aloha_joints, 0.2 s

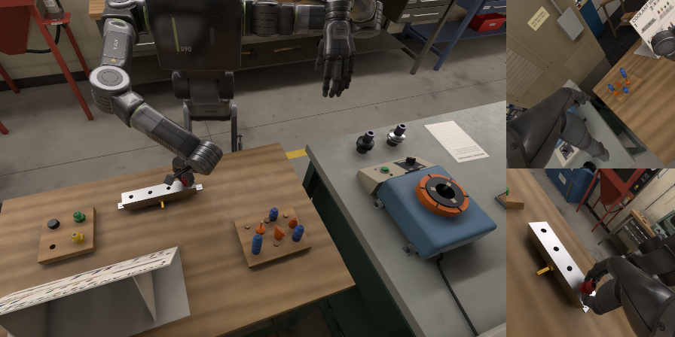R joints 82 0 -104 59 -78 108 21, 426 -42 901, 0 -1 -100, -77 -63 0, 19, tips 15 30 124, 24 65 125, 7 63 125, -10 43 56, -22 42 51. L joints 107 85 -66 127 91 -94 41, 335 351 1223, 0 0 -100, -100 0 0, 96, tips 15 12 123, 21 -106 124, 4 -106 125, -13 -107 122, -28 -104 102. Torso joints 357. Base. Camera 967 97 1640, -62 9 -78, 7 100 6
[1.872, 1.492, -1.155, 2.222, 1.588, -1.640, 0.722, 1.00, 0.015, 0.012, 0.123, 0.021, -0.106, 0.124, 0.004, -0.106, 0.125, -0.013, -0.107, 0.122, -0.028, -0.104, 0.102, 1.425, 0.008, -1.819, 1.037, -1.355, 1.889, 0.368, 0.20, 0.015, 0.030, 0.124, 0.024, 0.065, 0.125, 0.007, 0.063, 0.125, -0.010, 0.043, 0.056, -0.022, 0.042, 0.051, 0.357, 0.000, 0.000, 0.000]

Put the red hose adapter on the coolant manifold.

[1.872, 1.491, -1.155, 2.221, 1.588, -1.640, 0.722, 1.00, 0.015, 0.012, 0.123, 0.021, -0.106, 0.124, 0.004, -0.106, 0.125, -0.013, -0.107, 0.122, -0.028, -0.104, 0.102, 1.387, 0.094, -1.726, 0.983, -1.196, 1.796, 0.758, 0.05, 0.018, 0.050, 0.117, 0.022, 0.052, 0.121, 0.006, 0.054, 0.121, -0.010, 0.043, 0.056, -0.022, 0.042, 0.051, 0.357, 0.000, 0.000, 0.000]
